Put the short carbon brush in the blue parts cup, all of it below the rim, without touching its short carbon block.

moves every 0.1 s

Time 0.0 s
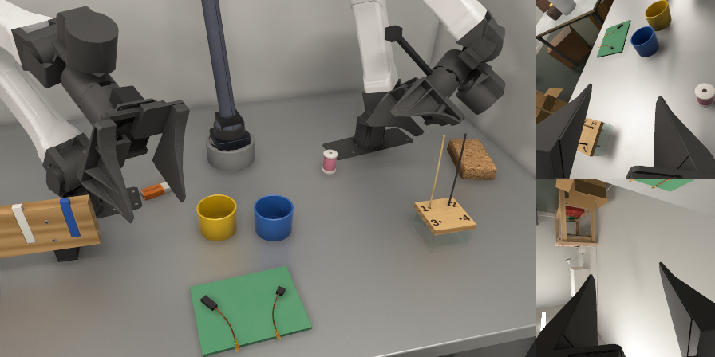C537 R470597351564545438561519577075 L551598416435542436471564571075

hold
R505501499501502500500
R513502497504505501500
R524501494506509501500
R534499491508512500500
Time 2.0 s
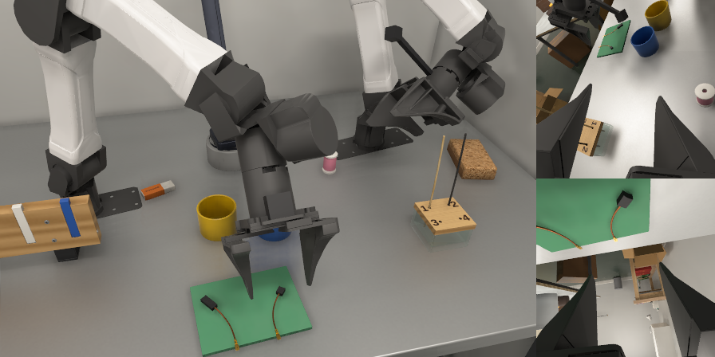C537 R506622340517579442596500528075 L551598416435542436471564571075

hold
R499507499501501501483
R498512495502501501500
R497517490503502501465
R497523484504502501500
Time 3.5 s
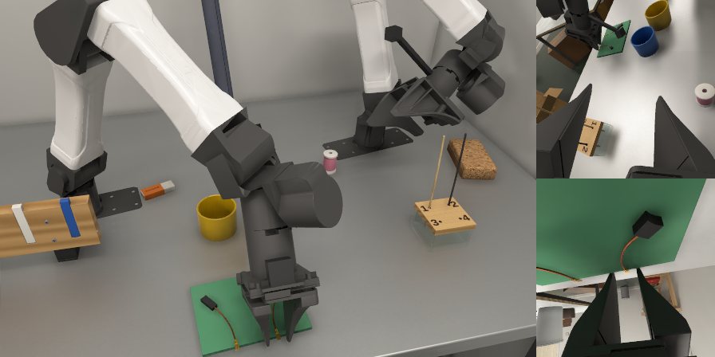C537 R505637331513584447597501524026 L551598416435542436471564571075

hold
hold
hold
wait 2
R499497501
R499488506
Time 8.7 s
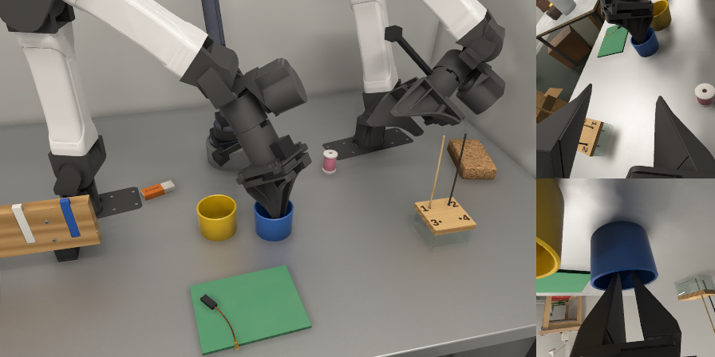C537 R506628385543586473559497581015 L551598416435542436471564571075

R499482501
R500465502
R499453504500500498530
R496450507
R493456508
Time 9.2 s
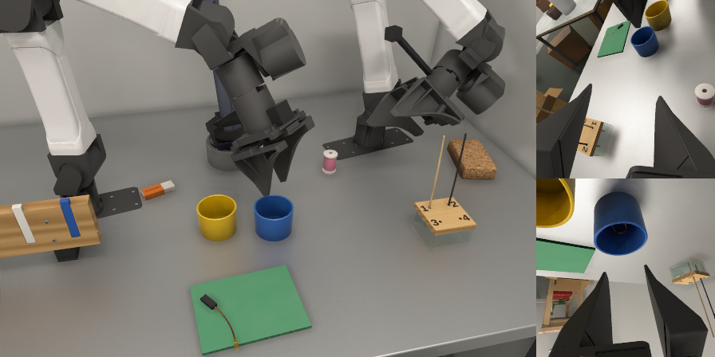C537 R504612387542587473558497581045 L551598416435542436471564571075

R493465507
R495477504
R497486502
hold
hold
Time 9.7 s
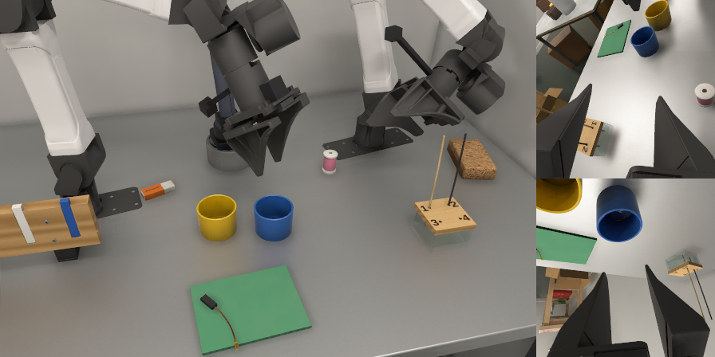C537 R502606388542587474558497581045 L551598416435542436471564571075

hold
hold
hold
hold
hold
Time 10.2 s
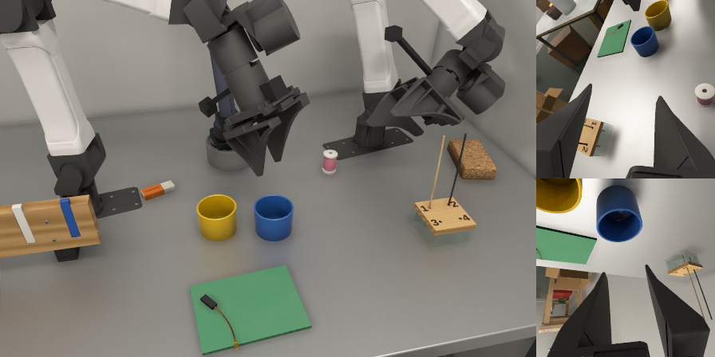C537 R502606388542587474558497581045 L551598416435542436471564571075

hold
hold
hold
hold
hold
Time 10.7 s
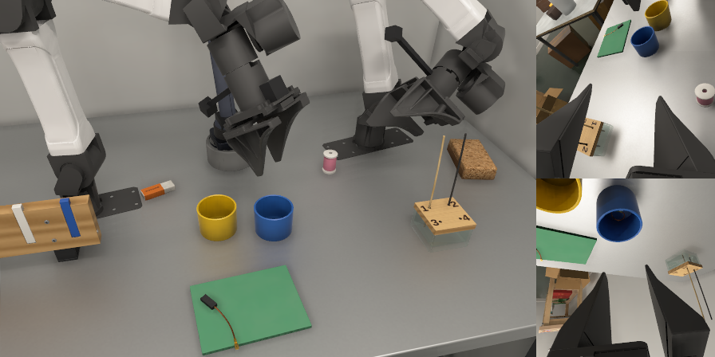C537 R502606388542587474558497581045 L551598416435542436471564571075

hold
hold
hold
hold
hold
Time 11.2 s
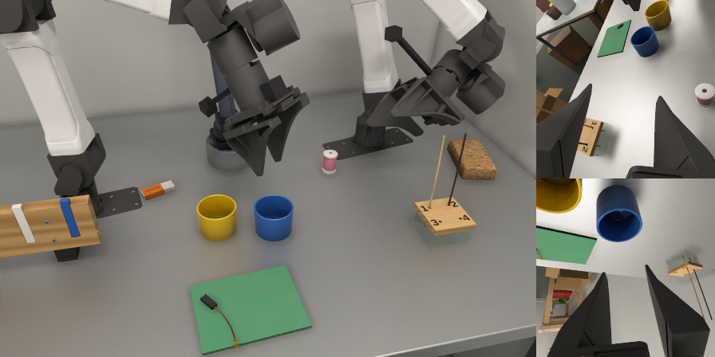C537 R502606388542587474558497581045 L551598416435542436471564571075

done
